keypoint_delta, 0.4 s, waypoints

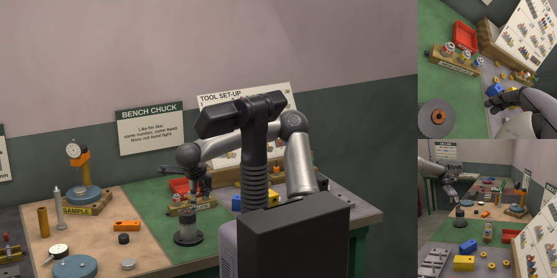R -57 729 1512, 0 100 0, 34 0 94, 75, tips 13 -5 104, 20 83 105, 5 83 105, -9 34 55. Base. Camera 867, -1 34 94, 100 4 0

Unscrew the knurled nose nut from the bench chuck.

R497502503503499504500499495t500500500i500499501m500501500r500500500 B536499547
